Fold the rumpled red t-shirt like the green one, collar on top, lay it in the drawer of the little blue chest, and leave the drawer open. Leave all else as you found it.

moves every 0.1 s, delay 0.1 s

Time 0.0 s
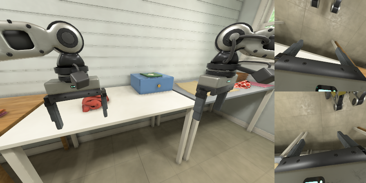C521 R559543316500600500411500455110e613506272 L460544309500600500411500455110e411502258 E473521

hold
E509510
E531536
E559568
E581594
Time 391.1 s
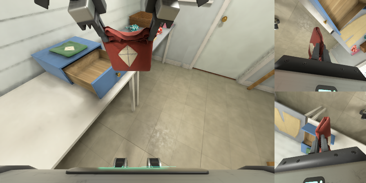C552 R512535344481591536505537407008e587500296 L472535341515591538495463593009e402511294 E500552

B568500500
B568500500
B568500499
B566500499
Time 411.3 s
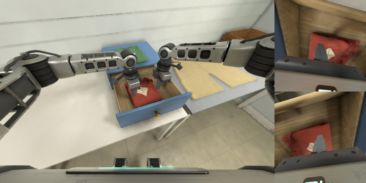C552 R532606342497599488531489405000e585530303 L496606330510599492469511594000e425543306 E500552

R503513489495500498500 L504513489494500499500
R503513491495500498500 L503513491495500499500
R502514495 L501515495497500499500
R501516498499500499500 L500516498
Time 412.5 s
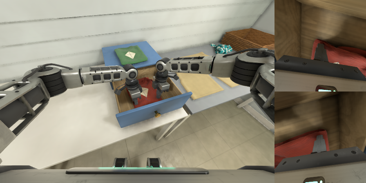C552 R534621335502597477530478407000e582539303 L498621324512597481470522593000e428552304 E500552

R502500494e504496499 L501501494
R501500494 L501501495
R501500495 L502500495
R502499497 L502498496
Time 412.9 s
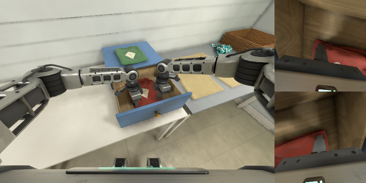C552 R535622333502597478530478407000e583538303 L499622322512597481470522593000e428552304 E500552

R501492499500500501500 L501492499
R499483501500500502500 L500483502501500499500
R498476502500500503500 L500476502503500498500e491487502
R498471502500501504500 L500471503503499497500e490482503
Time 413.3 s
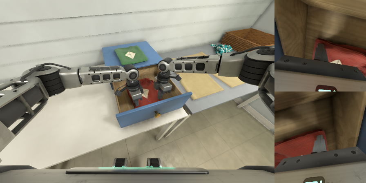C552 R535618332501597478530479407000e585536302 L499618321513597481470522593000e427551304 E500552

R498469503501501504500 L500469504503499497500e491484502
R498470503501501504500 L500470504503499497500e491486501
R498474502500501503500 L500474503
R499480501500500502500 L500480502502500499500
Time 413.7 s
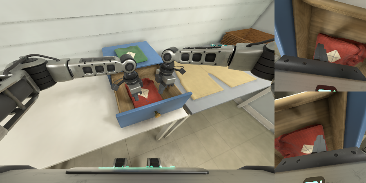C552 R534605334495598479530482406000e590530301 L499605322517598486469518593000e423544305 E500552

R499489501500500502500 L500489501501500499500
hold
R500500500500500500500
L500500500
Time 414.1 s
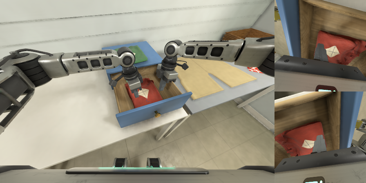C552 R533599334492597479530482406000e591528300 L499599323519598488470517594000e421541305 E500552

hold
hold
R500499501501502500500 L499499501501498500500
R500498503501505501510 L498497502502495500510
R501496504502508502506 L497496503503492500506
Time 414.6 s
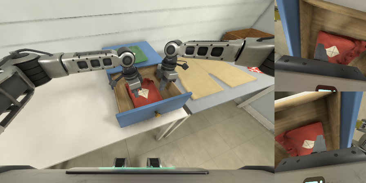C552 R534599334492598480529483406000e591528300 L499599323519598488468517593000e421541305 E500552

R501494505503511502505 L496495503503489500500
R502493506503512502500e508494496 L495493504503488500505
R502493507503513503500e507492495 L495492504504487500506
R502492507504514503500e511495493 L495492505505485500500
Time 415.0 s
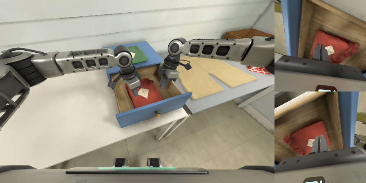C552 R534597336487598485515487402004e594527298 L498597324520598496455513588004e418540304 E500552

R502492507504515503504e509497494 L494492505505484500500
R502492508504516503500 L494492505505484500500
R501492508504517503500 L493492505505484500503
R501491509504517503500 L494492506505484500500
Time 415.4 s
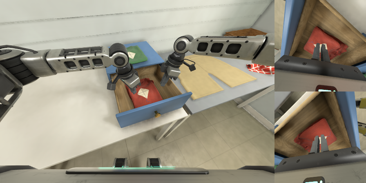C552 R535594339480598495493493400007e598525295 L495594326520598508435507576006e415538303 E500552

R502493508504516503503 L494493506505484500500
R501494508504516503500 L494494506505484500500
R500495508504515503500 L495495506504484500504
R499497508503515503500 L496498507504485500500
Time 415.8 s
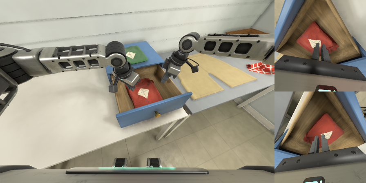C552 R535591343476597506469498405009e602524292 L492590329516597520419502558008e413537303 E500552

R497501508501515503504 L498502508503485499500
R496504508500516504500 L499505509502484497500
R495506508500516504500 L499505510503484497503e503502501
R494506508501516504500e497499502 L499506510503484497500
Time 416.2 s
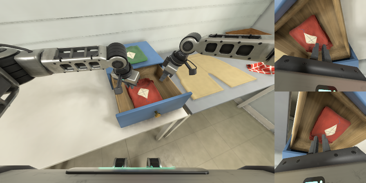C552 R534590347473595515447498415013e603524292 L491591333513595528407501538012e414538303 E500552

R494507508501517504503 L500506510503483497500
R494507509500517504500 L500507511503483497500
R494508509500516504500 L500507511503484497504
R494508509500516504500 L499509511502484497500
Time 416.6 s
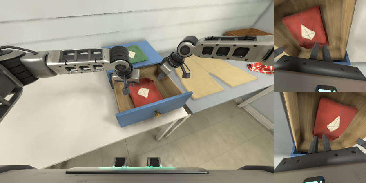C552 R532592350472593522428495431016e601524293 L491592337509593535401505513015e416539303 E500552

R493509509500516504504 L499509511502485497500
R494509509501515504500 L500508510503486497500e507504501
R494509508501513504500 L500509510503486497503
R494509508500512503500 L500509510502488498500
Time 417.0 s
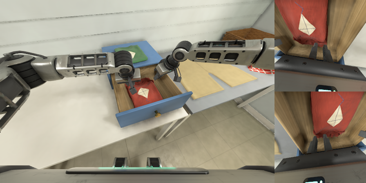C552 R529597354473592529414491450020e599527295 L491596342505592540401509490019e418542304 E500552

R495509508500511502500 L500510510502489498500
R495510508501507502500 L500510509502493498500
R495512507502503502500 L499512509503497499500
R495514508503500502500 L500514509503500500500
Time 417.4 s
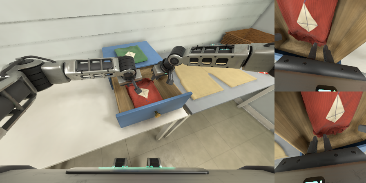C552 R527601358474591534408487463020e596530297 L491601346501590543404513475022e421546304 E500552

R495516507503499502500 L501516509503501500500
R496516507502500502500 L500516509503501500500
R496515507502500502500 L500515508503501500500
R496513506 L500513507
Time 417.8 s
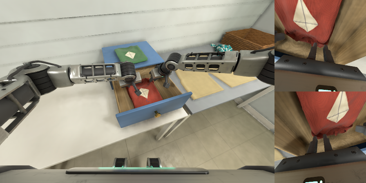C552 R525608361471588537408486463020e593534298 L491608350501588547404514476022e422549303 E500552

R496511505501499501500 L500511506502500500500
R498507503 L500507504
R499503501501500500500 L500503501
hold
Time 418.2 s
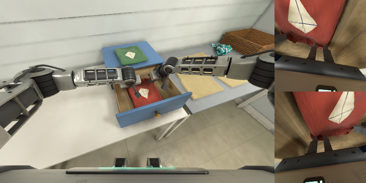C552 R523613363470587538409485462020e591538299 L491613353501587549404515477022e423552302 E500552

hold
hold
R500501502 L499501503
R499502505501500500500 L498503505501500501500
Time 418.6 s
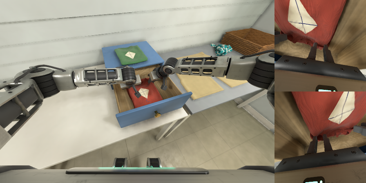C552 R523613363470587539409486462020e591538299 L491613353501587549404515477022e423552303 E500552

R497504507502500501500 L498504507502500501500e502498501
R497505508 L498504508
R498505509501500501500 L497504509502500500500
R497504509501500500500 L497505508
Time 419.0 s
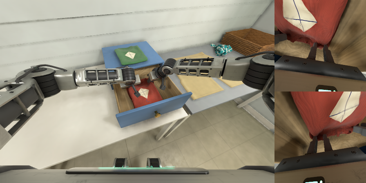C552 R522615366469586540409485462020e589539300 L490615356500586551404514477022e424552303 E500552

R496504509501500500500 L496504509
R496503510 L497503511
R497503511 L497503511
R497503512 L496503511
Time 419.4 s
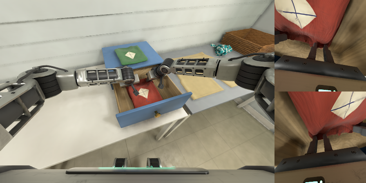C552 R521616371469586541409485461020e586541301 L489616360501585552404514477022e424553303 E500552

R496503511e489501504 L496503510
R497503509 L497503509
R498503507 L498504507
R499505504 L499505505
